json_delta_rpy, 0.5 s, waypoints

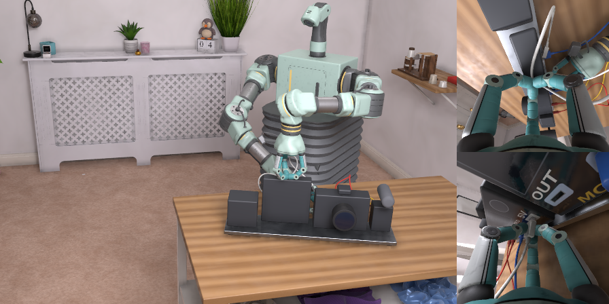R 525 296 44, 43 89 -15, -11 -11 -99, 2, tips 0 -17 143, 4 3 147, -5 3 147. L 623 224 165, 1 0 -100, -71 -71 0, 0, tips 0 7 133, 6 -4 132, -6 -4 133. Base. Camera 1995 964 854, -76 -54 -36, -58 81 2

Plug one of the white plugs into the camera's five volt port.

{"right": {"position": {"x": 18.6, "y": 8.4, "z": 2.0}, "rotation": {"roll": -2.3, "pitch": 4.0, "yaw": -0.3}, "grip": 0.35, "thumb": {"thumb_x": 0.0, "thumb_y": 30.8, "thumb_z": -21.0}, "index": {"index_x": -40.1, "index_y": -23.6, "index_z": -48.4}, "middle": {"middle_x": 41.2, "middle_y": -23.2, "middle_z": -48.7}}, "left": {"position": {"x": 0.0, "y": 0.0, "z": -22.0}, "rotation": {"roll": -0.5, "pitch": 0.2, "yaw": 0.4}, "grip": 0.09, "thumb": {"thumb_x": 0.0, "thumb_y": -16.0, "thumb_z": -13.0}, "index": {"index_x": -20.1, "index_y": 12.5, "index_z": -19.9}, "middle": {"middle_x": 21.6, "middle_y": 12.1, "middle_z": -21.3}}, "base": {"forward": -0.5, "left": 0.5, "turn_left": 0.0}}
